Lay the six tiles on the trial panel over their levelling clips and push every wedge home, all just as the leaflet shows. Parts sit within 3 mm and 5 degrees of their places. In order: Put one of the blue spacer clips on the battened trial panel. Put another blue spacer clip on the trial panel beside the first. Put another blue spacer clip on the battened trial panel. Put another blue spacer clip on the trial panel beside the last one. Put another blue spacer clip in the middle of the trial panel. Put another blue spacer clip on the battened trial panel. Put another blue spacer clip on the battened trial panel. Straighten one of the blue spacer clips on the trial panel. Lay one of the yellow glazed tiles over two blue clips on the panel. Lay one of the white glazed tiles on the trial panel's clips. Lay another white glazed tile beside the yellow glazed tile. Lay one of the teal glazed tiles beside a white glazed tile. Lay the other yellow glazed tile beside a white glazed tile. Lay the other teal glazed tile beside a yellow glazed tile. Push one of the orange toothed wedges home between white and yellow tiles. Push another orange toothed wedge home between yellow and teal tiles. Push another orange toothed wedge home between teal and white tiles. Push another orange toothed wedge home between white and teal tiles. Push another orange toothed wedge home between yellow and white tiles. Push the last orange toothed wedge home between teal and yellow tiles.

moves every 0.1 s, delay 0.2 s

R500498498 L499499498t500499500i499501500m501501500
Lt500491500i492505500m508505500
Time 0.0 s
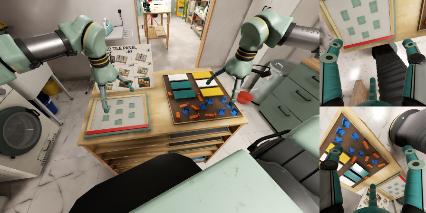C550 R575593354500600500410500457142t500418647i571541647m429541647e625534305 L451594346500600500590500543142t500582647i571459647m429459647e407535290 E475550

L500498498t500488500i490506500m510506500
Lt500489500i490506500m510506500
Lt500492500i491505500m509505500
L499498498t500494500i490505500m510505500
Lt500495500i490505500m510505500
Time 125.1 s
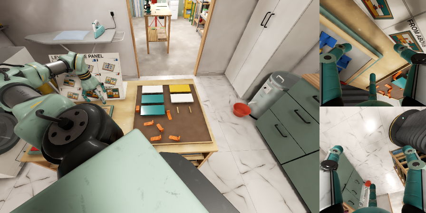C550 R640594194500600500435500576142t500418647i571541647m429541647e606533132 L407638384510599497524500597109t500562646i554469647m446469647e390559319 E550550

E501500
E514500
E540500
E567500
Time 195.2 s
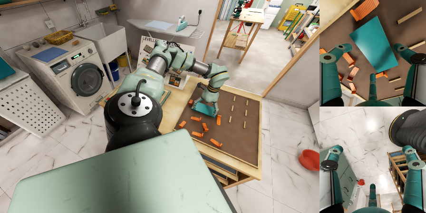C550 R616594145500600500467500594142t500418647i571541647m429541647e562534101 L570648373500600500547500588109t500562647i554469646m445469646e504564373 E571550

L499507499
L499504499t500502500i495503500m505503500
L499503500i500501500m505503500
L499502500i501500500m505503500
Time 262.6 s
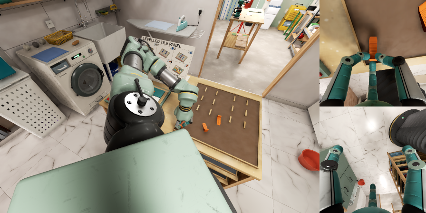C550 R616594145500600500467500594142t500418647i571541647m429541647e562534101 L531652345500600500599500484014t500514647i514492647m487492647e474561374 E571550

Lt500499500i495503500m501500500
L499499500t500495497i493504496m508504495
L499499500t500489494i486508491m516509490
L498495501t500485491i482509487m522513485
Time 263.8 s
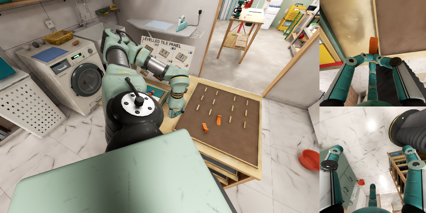C550 R616594145500600500467500594142t500418647i571541647m429541647e562534101 L518638356499600498599501488003t500508645i507498644m490493646e458553371 E571550

L442497546497495502500i490498496
L442499546497496502500e469490480
L443499546497496502500e477493484
L442499546498495502500i490497496m514514489e481495486
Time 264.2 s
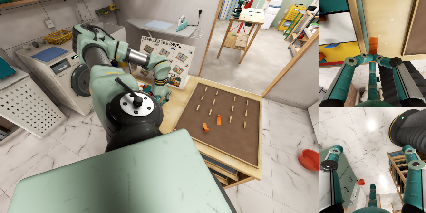C550 R617594145500600500467500594142t500418647i571541647m429541647e563533101 L500636370497600494600503494003t500508645i507498644m490493646e439547362 E571550

L441499546498495503500e490495492
L441499546498495503500e495497496
L443499546497496503500e501501501
L443498546498496502500i491497497m515515488
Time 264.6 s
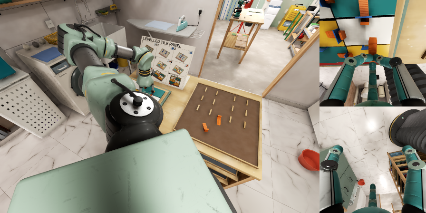C550 R617594145500600500467500594142t500418647i571541647m429541647e563533101 L476636389495599489600505501003t500508645i507497644m489494646e432544356 E571550

L445499544498496502500
L450499540498496502500i491496497
L458499533499497502500t499490494i489497495m517516486
L470500524499498502500t499492495i492496497m515515488
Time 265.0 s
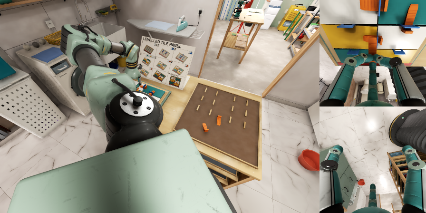C550 R617594145500600500467500594142t500418647i571541647m429541647e563534101 L456636406493599485600508506003t500508645i507497644m489494646e433545357 E571550

L480501514t499491494i490497496m516516487
L490501507500499501500t500492495i491505494m515508491
Lt500492496
hold
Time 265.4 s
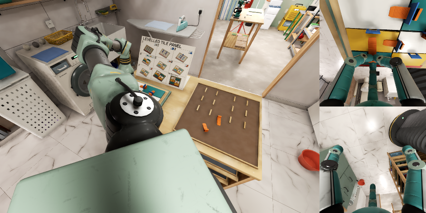C550 R617594145500600500467500594142t500418647i571541647m429541647e563534101 L445637414492598483599510508003t500508645i507497644m489494646e439548361 E571550

L499498499
Li490502494m513510491
hold
hold
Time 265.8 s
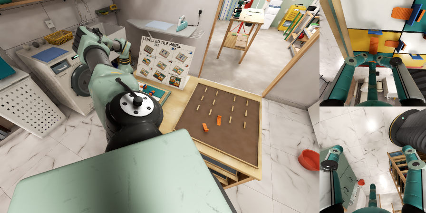C550 R617594145500600500467500594142t500418647i571541647m429541647e563534101 L445637414492598483599510509003t500508645i507498644m490493646e440549362 E571550

hold
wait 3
L499498498i489501495m512511492
hold
hold
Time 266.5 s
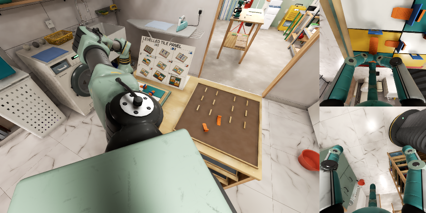C550 R617594145500600500467500594142t500418647i571541647m429541647e563534101 L445637414491598483599510509003t500508645i507498644m490493646e440548362 E571550

hold
L501501497500498500500
L501503497499496501500
L501506497
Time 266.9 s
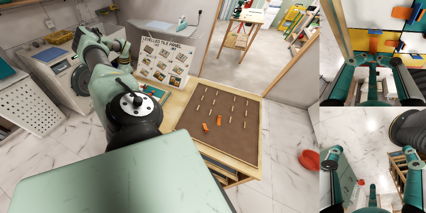C550 R617594145500600500467500594142t500418647i571541647m429541647e563534101 L445637414491598483599510509003t500508645i507498644m490494646e439548362 E571550

L500508498500498500500
L500511499
L500513499e503509503
L499511499t500491495i489500495m512512491e504508503
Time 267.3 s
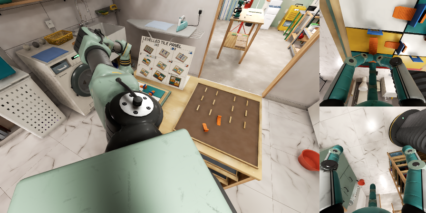C550 R617594145500600500467500594142t500418647i571541647m429541647e563534101 L445639413491598482599511512003t500508645i507498644m490494646e440549362 E571550

L500508499e504506503
L499504500e503503503
L500502500e503503503
L500501501e504502502
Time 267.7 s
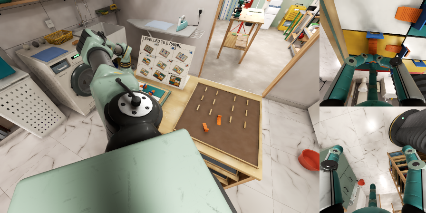C550 R617594145500600500467500594142t500418647i571541647m429541647e563533101 L445643413492598482599511513003t500508645i507498644m489494646e442551363 E571550

L501500501e504502502
L501499503e504502502
L502499504501500499500
L503500506503500498500
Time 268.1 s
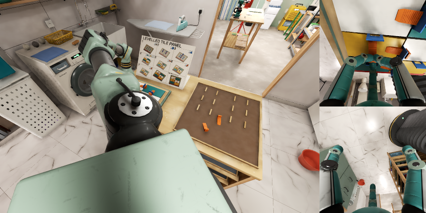C550 R617593145500600500467500594142t500418647i571541647m429541647e563533101 L446644414492598482599511513003t500508645i507498644m489494646e443551364 E571550

L503502507505500497500
L504503508507500497500t500492495i491504494m515508491
L504504509508500496500t500491495i490506493m519509489
L504505509t500491495i489508492m523509488
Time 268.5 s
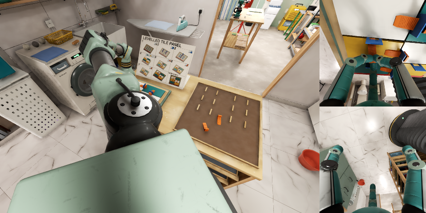C550 R617593146500600500467500594142t500418647i571541647m429541647e563533101 L447644416494599486599508513003t500507644i505496644m486495647e443552364 E571550

L504505510504500498500t500491495i489508492m524510487
L503505511503501499500t500496497i494506495m519507490
L503504511503502499500t500505501i503501500m510502496
L503503509505506497500t500519503i517493503m497494499
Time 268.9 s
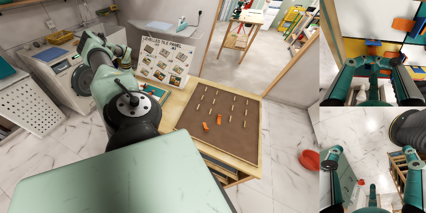C549 R617594146500600500467500594142t500418647i571541647m429541647e563533103 L448645419496600491599505514003t500505644i504495643m483495647e442552365 E571550

L502500507508509496500t500522502i524488503m490490498
L501499504508508496500t500522502m493491497
Li513493501m497492496
hold
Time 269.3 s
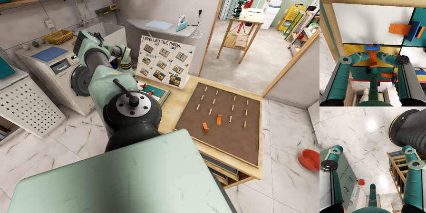C550 R617593146500600500467500594142t500418647i571541647m429541647e563533101 L448645419499600497600501507038t500524646i520488646m470486648e439552362 E571550

Lm501497498
Lt500501500m502499499
Lm502502501
Lm502503502
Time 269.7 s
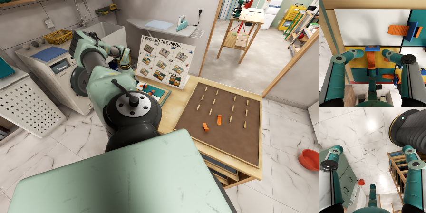C550 R617593145500600500467500594142t500418647i571541647m429541647e563533101 L449645420500600500600500505053t500533647i528484646m468480645e437551360 E571550

L499498499499500500500t500495500i497502500m500502502
L496498496496498502500t500488500i490506500m498500501
L494498492492495504500t500488500
L492498489490493505500t500487500i490506500
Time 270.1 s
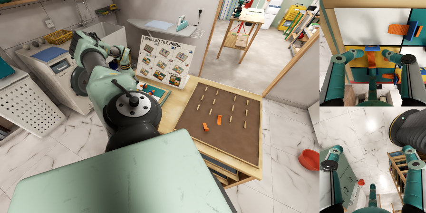C550 R617593145500600500467500594142t500418647i571541647m429541647e563533101 L448645419500600499600500505050t500531647i527484646m469481647e436551360 E571550

L492498488489493505500t500494500i491505500
L493498491t500494500i496502500
Lt500494500i496502500
L496501496i496502500
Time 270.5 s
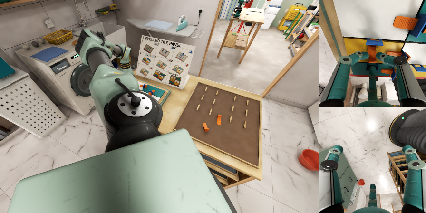C550 R617593145500600500467500594142t500418647i571541647m429541647e562533101 L446645416495599487599507512028t500518647i516491647m474484645e440551362 E571550

L497503496t500494500
Lt500494500i496503500
Lt500494500i495503500
L498502497500500500500t500494500
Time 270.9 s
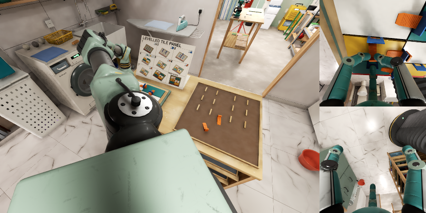C550 R617593145500600500467500594142t500418647i571541647m429541647e562533101 L445645415495599486599507513019t500511647i512493647m476487644e442551363 E571550

Li495503500
Li495503500
Lt500497498i496502498m497499502
Lt500495497i494504496m500500502
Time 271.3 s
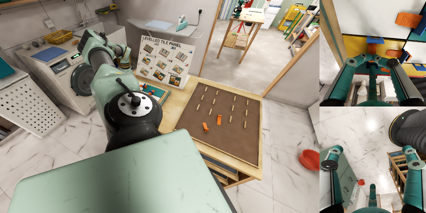C550 R617593145500600500467500594142t500418647i571541647m429541647e562533101 L445645415494599485599508513012t500506647i509495647m477486644e442552363 E571550

Lm500500502
L498501499
hold
hold
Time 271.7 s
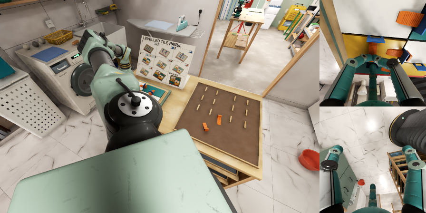C550 R617593145500600500467500594142t500418647i571541647m429541647e562533101 L445645415494599485599508513008t500505647i507495647m480489643e442552363 E571550

hold
L499497499t500497498i496503497
L500494498
L499492496
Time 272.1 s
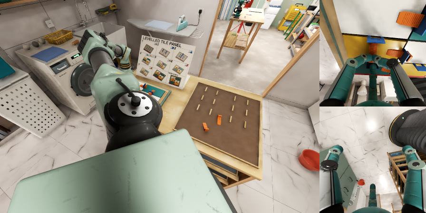C550 R617593145500600500467500594142t500418647i571541647m429541647e562533101 L445645415494599485599508513008t500504647i507495647m480489644e442552363 E571550

L499493495
L498495496499502501500
L499498497498504502500
L500499499498504502500t500498499
